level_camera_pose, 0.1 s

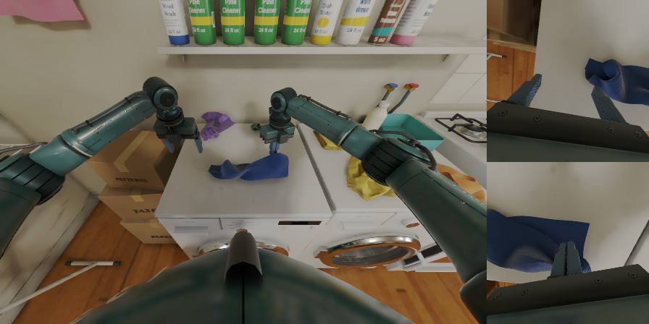R 116 417 471, -2 100 1, 93 1 37, 2. L -200 365 431, 0 98 18, 100 0 -1, 90. Base. Head 0 45. Camera 1356, 0 71 71, 100 0 0
R529604368498600501593501537002 L450591358500598518600500499090 B500500500 E500500

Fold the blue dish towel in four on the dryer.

R527596366491599511589503546000
